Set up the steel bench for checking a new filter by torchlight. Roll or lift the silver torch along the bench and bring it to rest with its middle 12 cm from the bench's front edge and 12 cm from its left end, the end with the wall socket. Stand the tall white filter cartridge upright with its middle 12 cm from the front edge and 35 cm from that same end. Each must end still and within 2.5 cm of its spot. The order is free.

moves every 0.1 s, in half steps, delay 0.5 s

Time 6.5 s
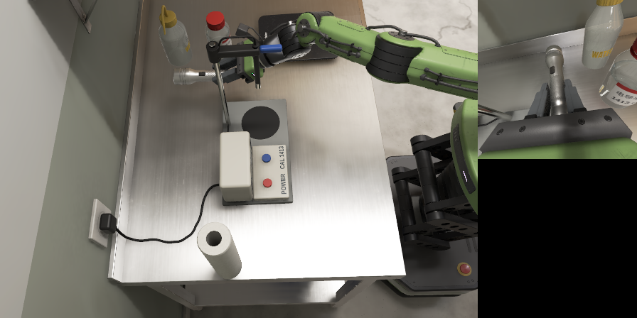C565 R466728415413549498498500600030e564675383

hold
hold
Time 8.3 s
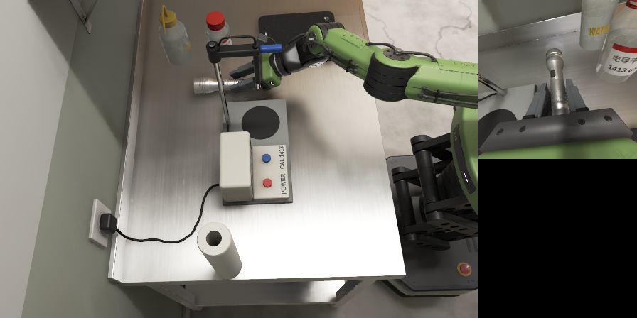C565 R476738415413548498498500600041e562679375

R492500499500500494500
R479504499500500487500
R470506500499500483500
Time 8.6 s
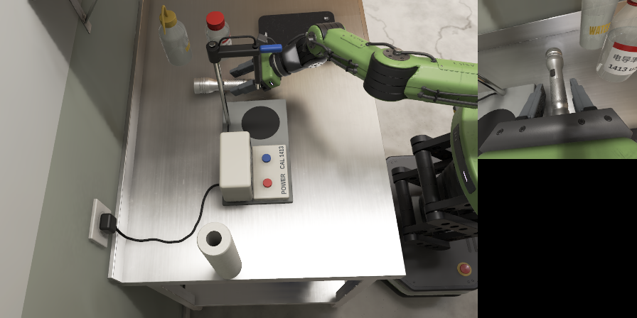C565 R476738415413549498498500600049e562679376

R470506500500500481500
R477504499501500484500
R484502499501500490500
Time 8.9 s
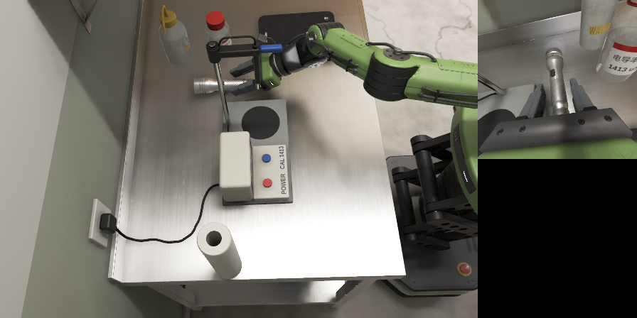C565 R476738415413549498498500600049e562679376

R492498499499500496500
hold
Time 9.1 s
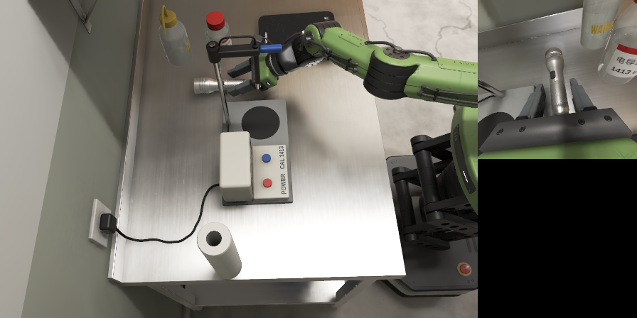C565 R474738415415553498498500600049e562680377

hold
R503498499500500500460
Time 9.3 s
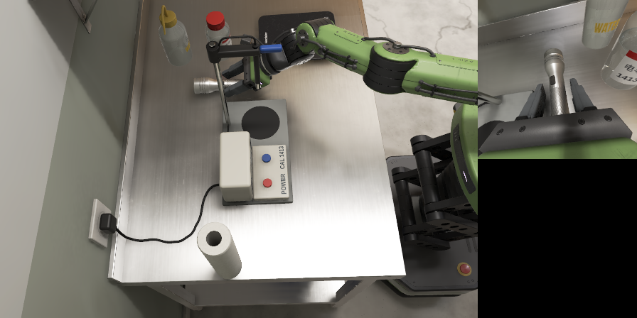C565 R470740415420560498497500600049e563682384

R503498499500500500460
R504498499500500500460
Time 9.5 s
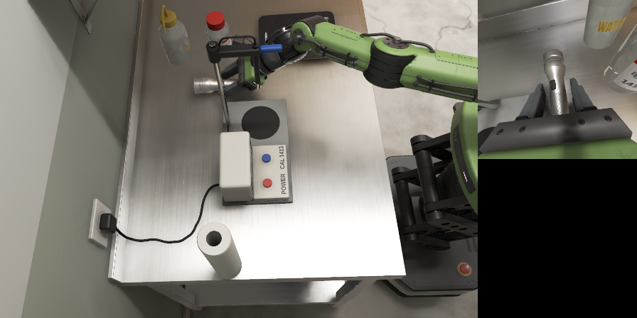C565 R468740415422563498498500600049e564683388

R504496499500500500460
hold
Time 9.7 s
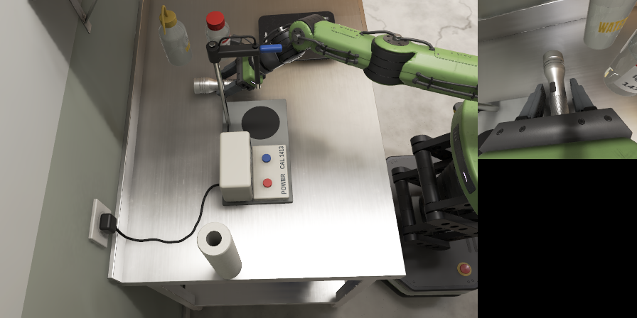C565 R468740415422563498498500600049e564684388

hold
R503494499
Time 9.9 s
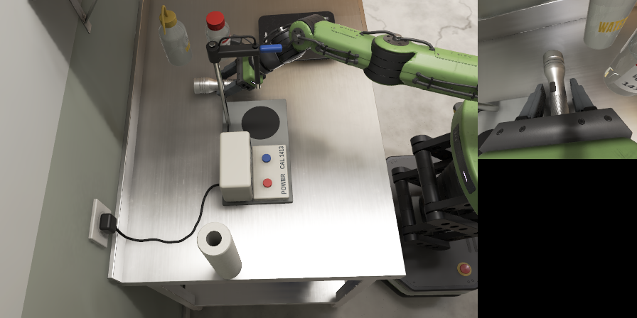C565 R468740415422563498498500600049e564684388

R503480499
R504462499
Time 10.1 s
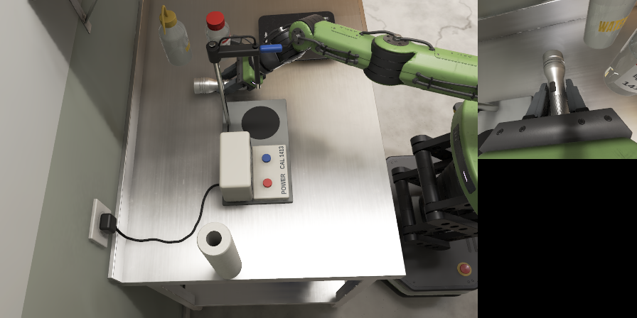C565 R468740415422563498498500600030e564683388

R515450501
R525446500
R525458500
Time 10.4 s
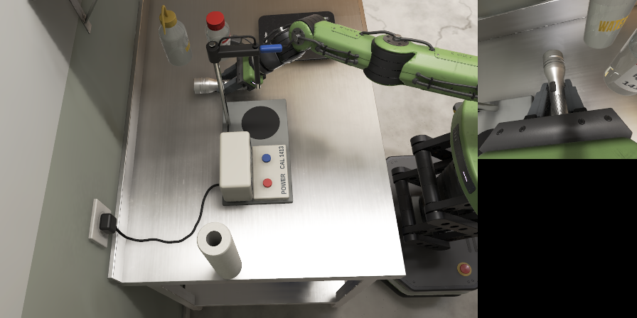C565 R468740415423563498498500600030e564683388

R521472501
R511486499
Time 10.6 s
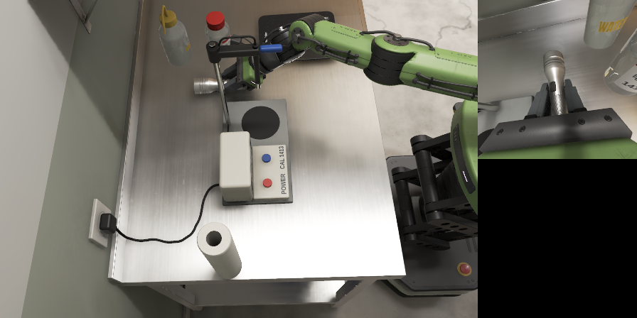C565 R468739415423563498498500600030e564683387

hold
hold
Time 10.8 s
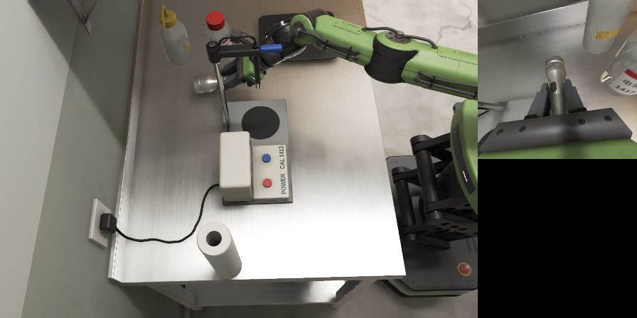C565 R469734415423563498498500600030e564679386

hold
R522494497501504503500
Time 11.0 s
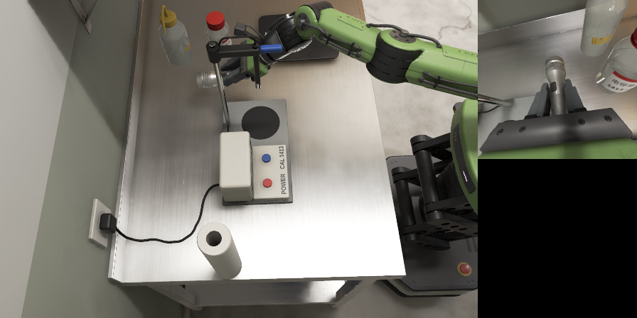C565 R472730415422563498498500600030e564674383

R542492493501508504500
R567488485501514504500e492484411
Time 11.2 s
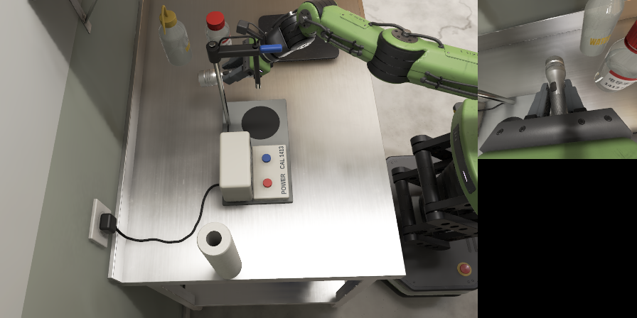C565 R473728415422563498498500600030e564673382

R584484482500520506500
R595482475501522509500
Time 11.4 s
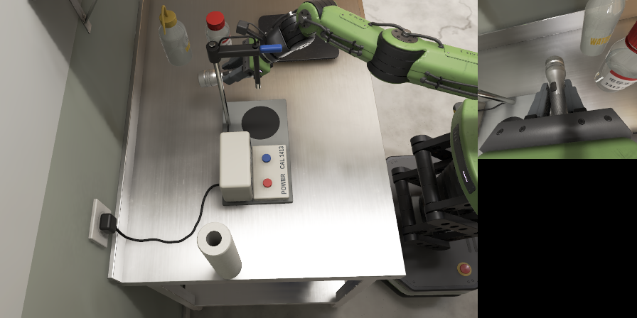C565 R473728415423563498498500600030e564673382

R599484468501522509500
R599484458502524507500
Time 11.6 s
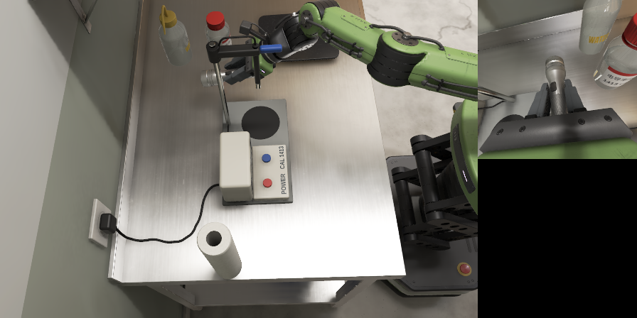C565 R475728415422562500500500600030e563672379

R595486446502522507500e530482394
R586488432501516504500e535484402
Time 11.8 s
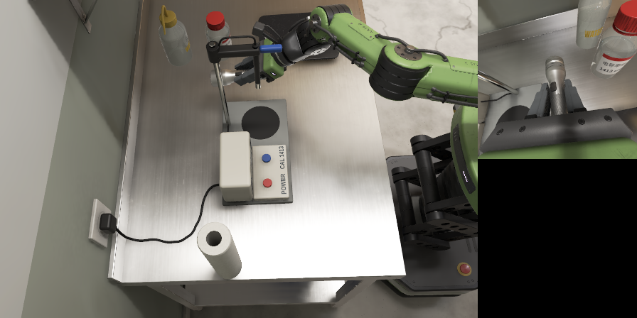C565 R483727413421561504505500600030e563669370

R575490422e544468416
R566490412499504502500
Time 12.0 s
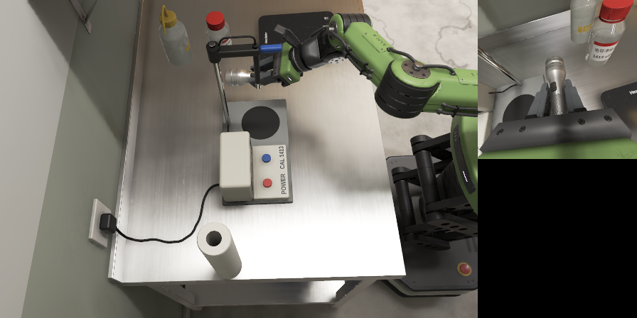C565 R494726410419558511514500599030e563667359

R557492407
R548494402
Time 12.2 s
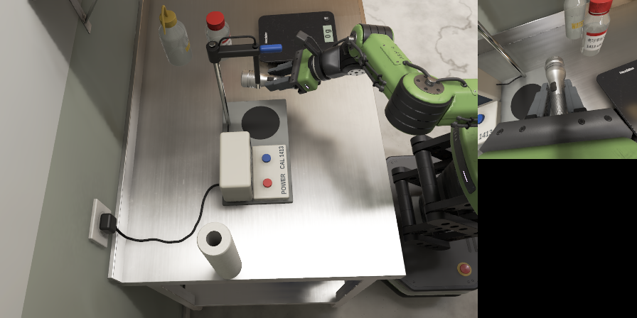C565 R504724405419556519523500597030e566663348

R543496398500502500500e592548371
R539496397501504503500e613572367
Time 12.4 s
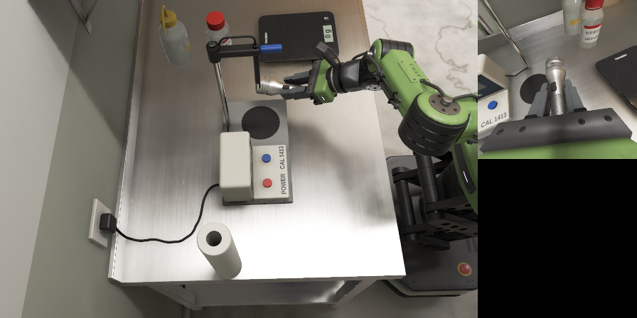C565 R513723397419554523527500596030e570661337

R537496396e626576384
R535498396501498503500e625568412
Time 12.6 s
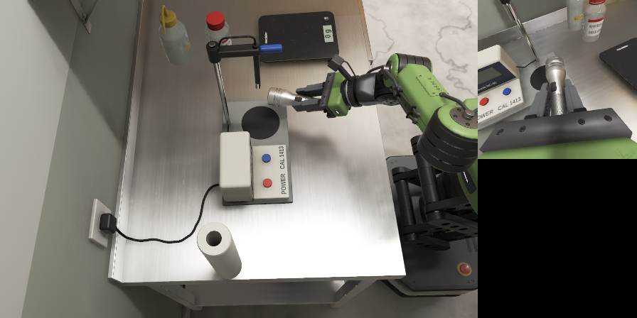C565 R519723388419554524528500596030e575658328

R535504396499490502500e619556437
R532510395499482502500
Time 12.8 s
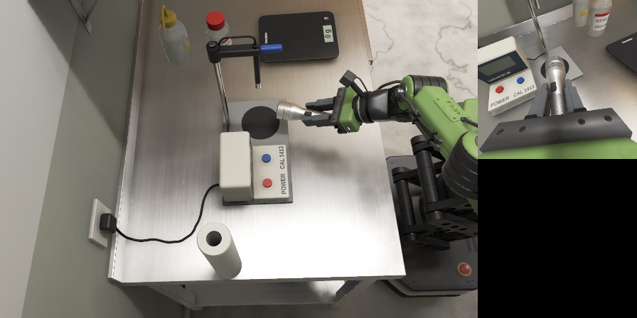C565 R524722377419554524529500596030e583658317

R528516393500476500500
R527518391500472500500
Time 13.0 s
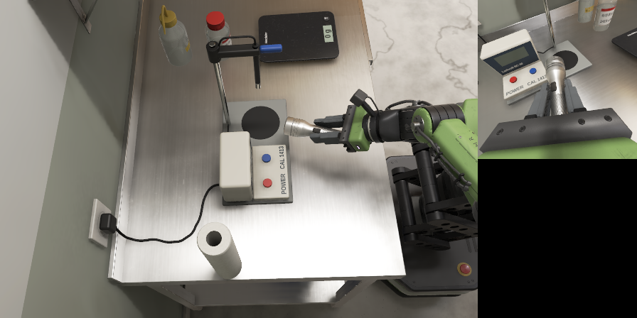C565 R528722365419554525530500595030e595666302

R526520393500470500500e577534484
R522528410500476500500e566550491
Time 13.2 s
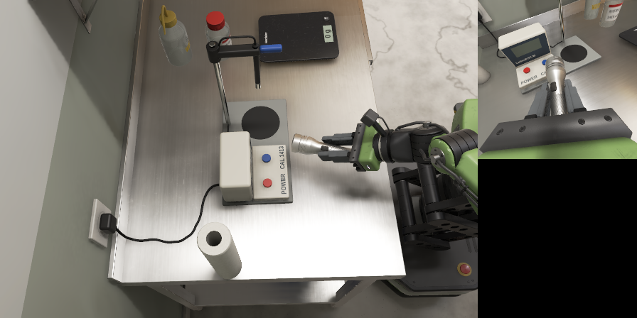C565 R532723354419553524528500596030e609673292

R516536434500482500500e549562500
R510538465
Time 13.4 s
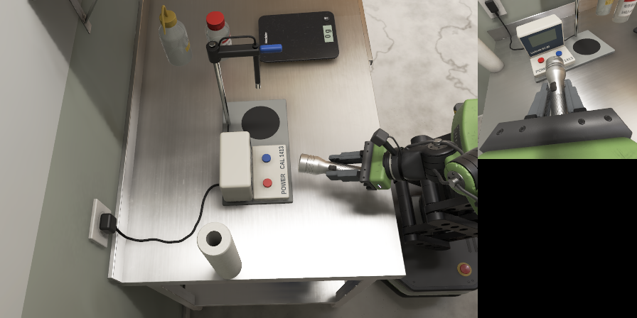C565 R535724342417553518521500598030e620678287

R505536491498496499500
R501530503
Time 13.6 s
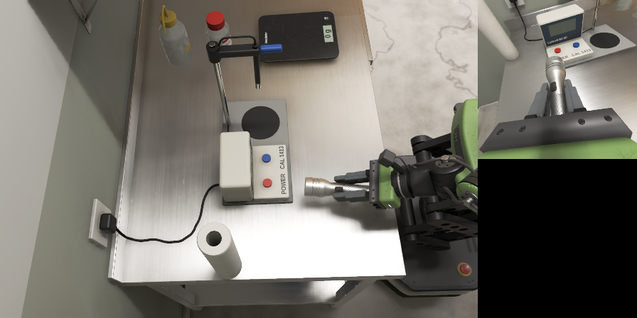C565 R538727327415553507507500600030e634683284

R501522503500500500525
R502510501
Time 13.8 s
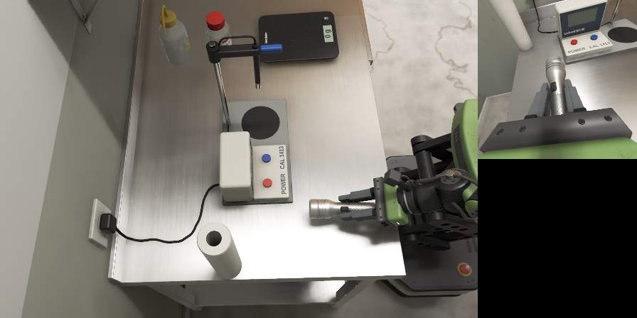C565 R540730321415553502502499600030e637686284

hold
hold
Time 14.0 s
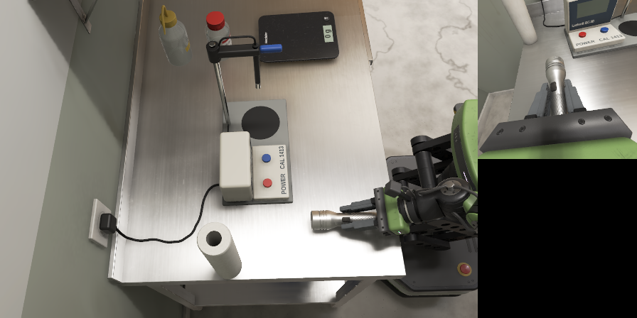C565 R541735318415553500499500600030e641693284

hold
R501498503
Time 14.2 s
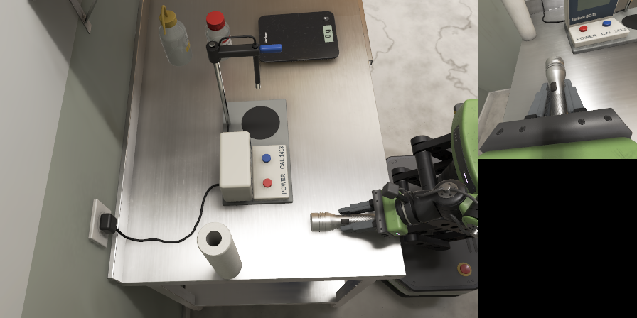C565 R540738318415553499499500600030e641697285

hold
hold
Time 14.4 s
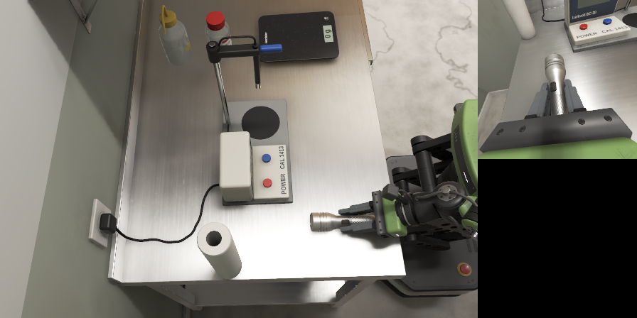C565 R541739318415553499499500600030e642700285

hold
hold
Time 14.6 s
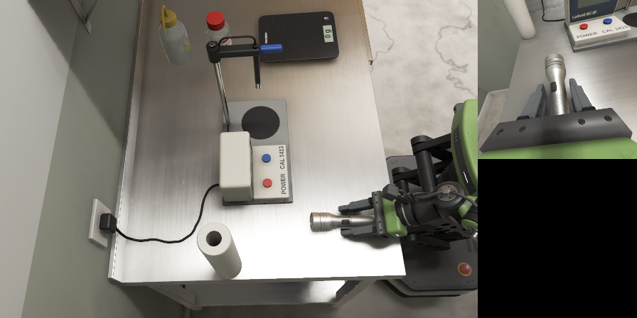C565 R541739318415553499499500600053e642700285

R501498504
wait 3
R500478500499498502500
R500456500
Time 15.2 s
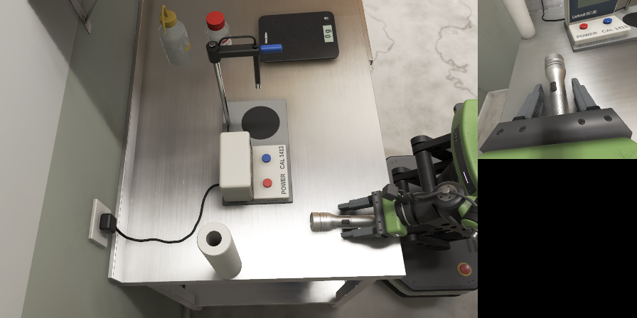C565 R541739318415553499499500600055e642700285

R494430498500496500500e479400495
R484410497500494500539e464372500
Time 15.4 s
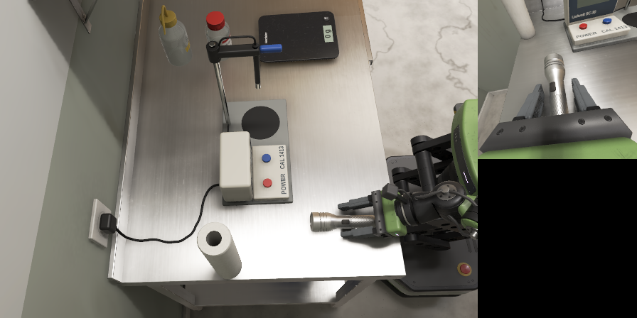C565 R540739318415553499499500600055e642700285

R462406487500492500500e458380511
R440416478500492500500e454406518
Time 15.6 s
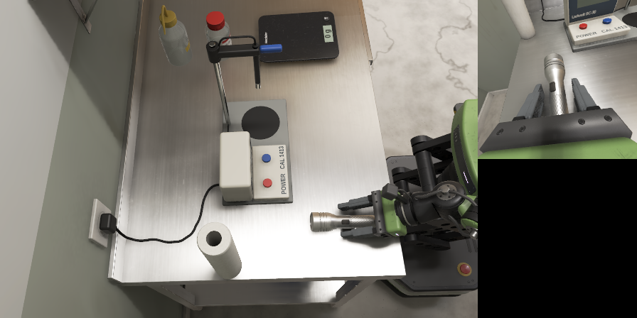C565 R541739318415553499499500600055e642700285

R427422473499492502500e449432521
R421426471499492502500e445446524
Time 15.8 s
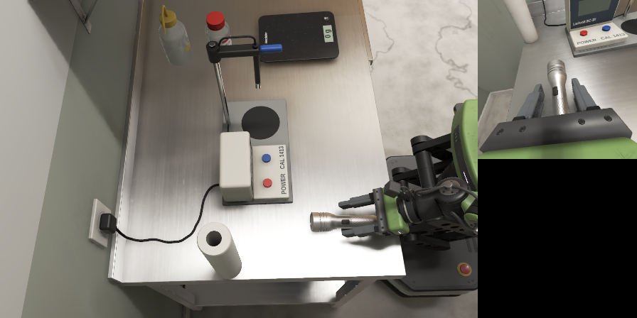C565 R540733318415553498498500600055e641694284

R421426471499492502500e445456526
R422428469499492502500e444464527
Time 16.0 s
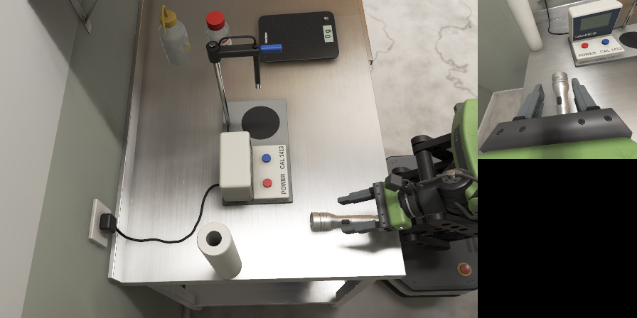C565 R538723317415553496495500600055e637680284

R422426469499492502500e441466531
R422426469497492501500e440468534
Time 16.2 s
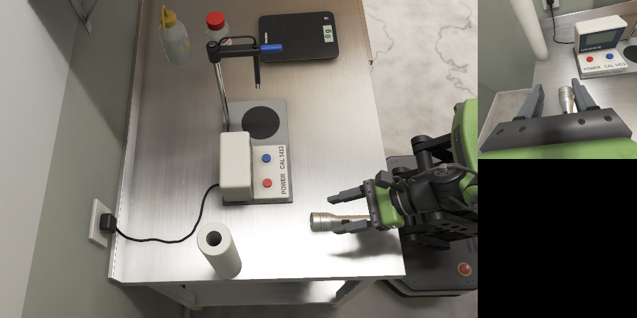C565 R530715314415553493492500600058e632670286

R424428470497492501500e436472539
R426432470500492500500
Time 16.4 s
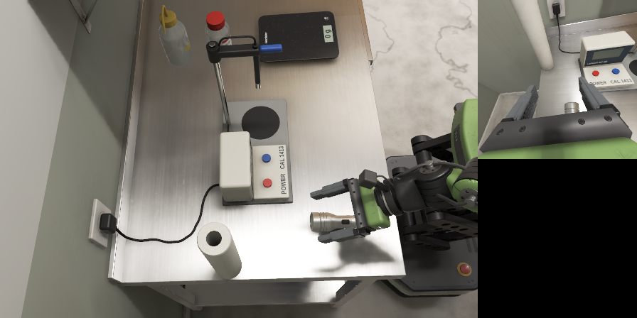C565 R519705310415552490488500599094e623661290

R435440474500492500500
R448450480499494502500
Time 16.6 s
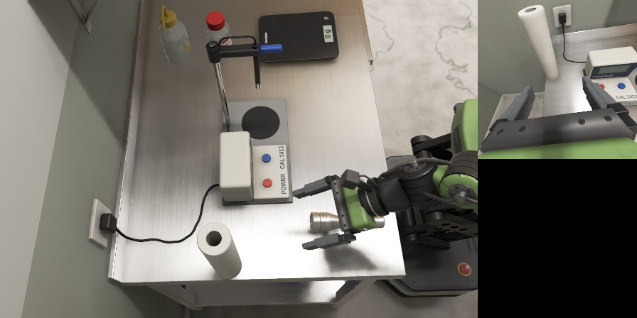C565 R512699307415552489486499599094e620659292

R463464485497494501500
R476476490497496501500
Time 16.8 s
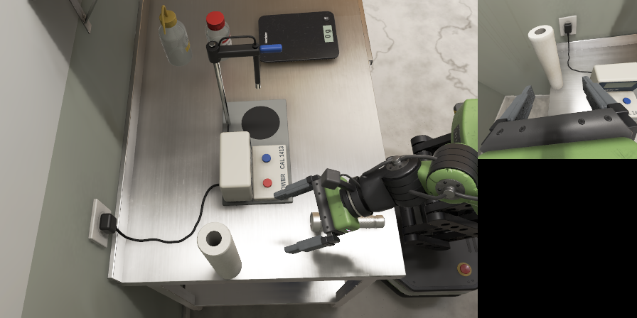C565 R502690303416552485483500599094e610654298

R491488495
hold
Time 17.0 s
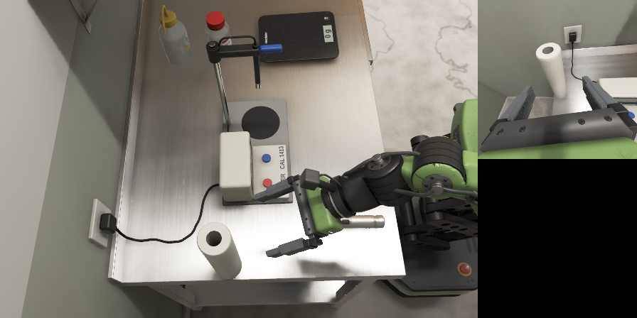C565 R496685301416552484481499598094e607653300

hold
R501498503
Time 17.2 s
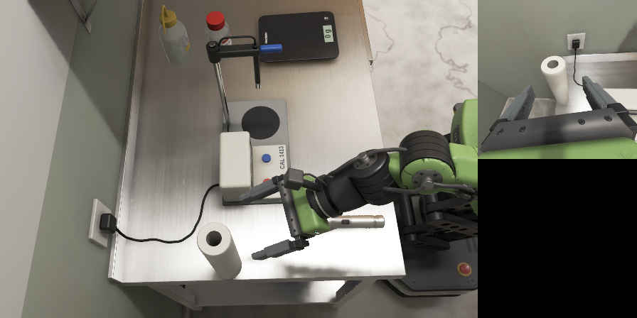C565 R489679298417552482478500598094e599650307

R499500502
R489506501
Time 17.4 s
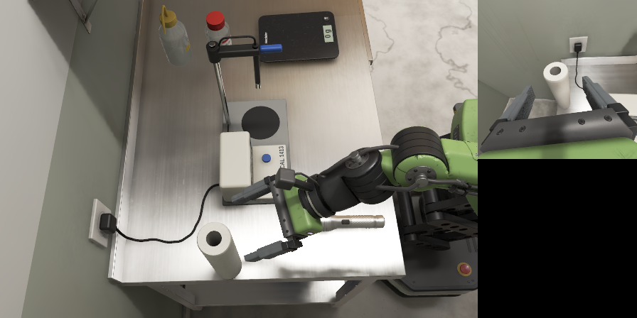C565 R488678298417552481478500597094e598649308

R480516497500500500494
R464528494
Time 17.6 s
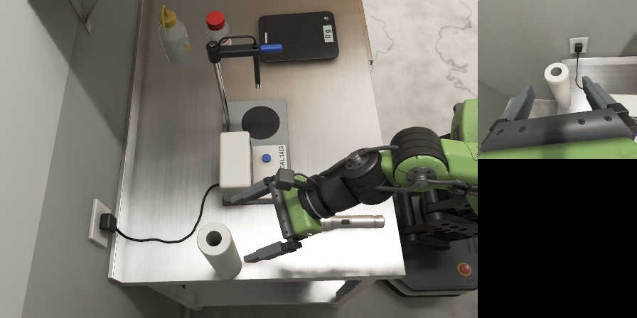C565 R488678297417552481478500597094e598649308

R455536491
R455536491
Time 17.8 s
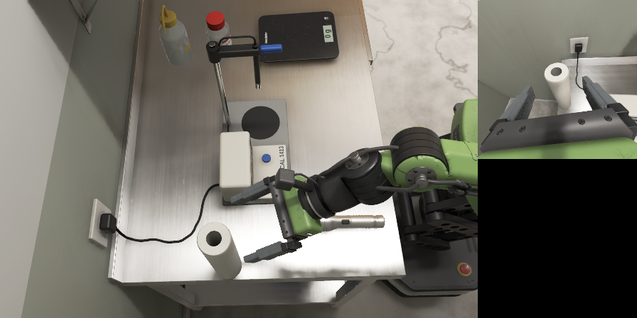C565 R488678297417552481478500597094e597650308

R458534492499500502494
R464528494
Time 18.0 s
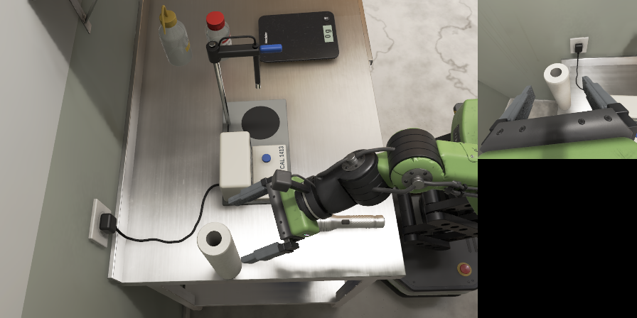C565 R486679297416552481478500597094e597650308

R470522494499500502493
R478516497
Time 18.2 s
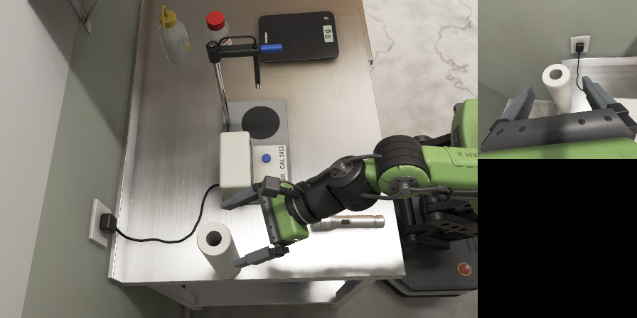C565 R481683296417552481478500598093e593653310

R485510499
R494504500
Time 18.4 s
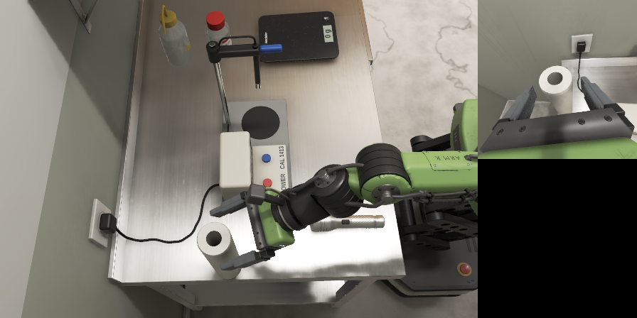C565 R476687295417552481478500598082e588656313

hold
hold
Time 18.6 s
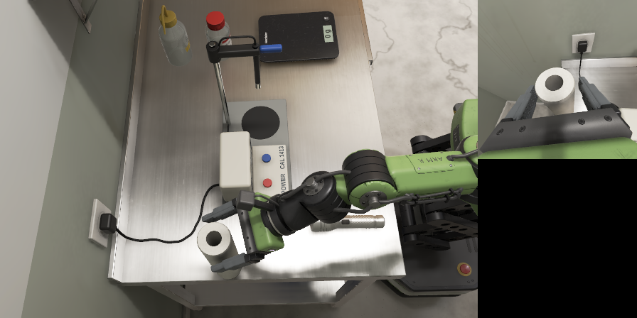C565 R472691294416552481478500598075e583659316

R503496503500498500494
hold
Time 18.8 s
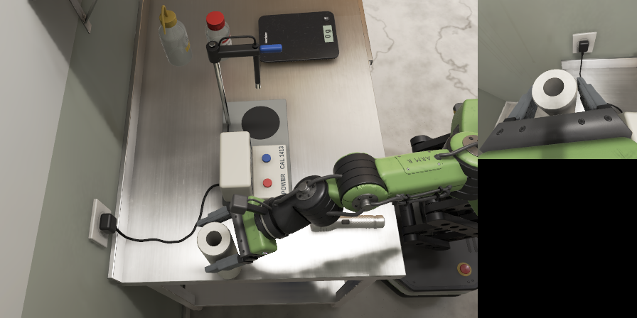C565 R470693293416551481478500598075e580662318

hold
hold
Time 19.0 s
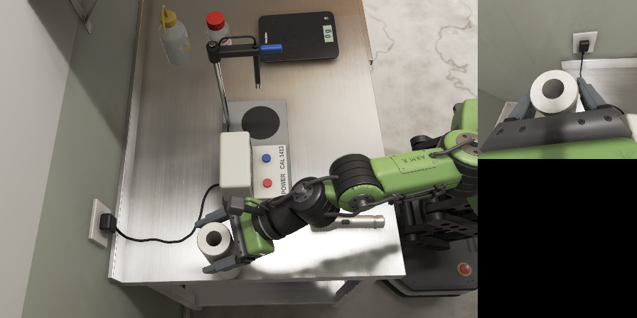C565 R469693293416551481478500598075e579663320

hold
R503496503498502499494
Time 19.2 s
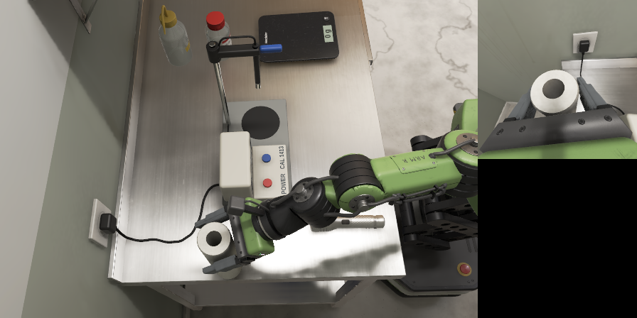C565 R469693293416551481478500598075e579663320

hold
R504496501500500500494
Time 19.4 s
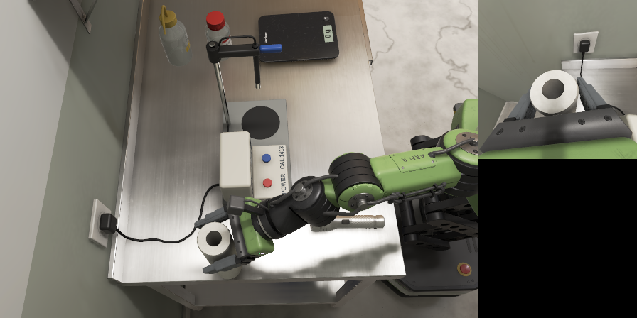C565 R469693293416551481477500597075e579663320

hold
hold
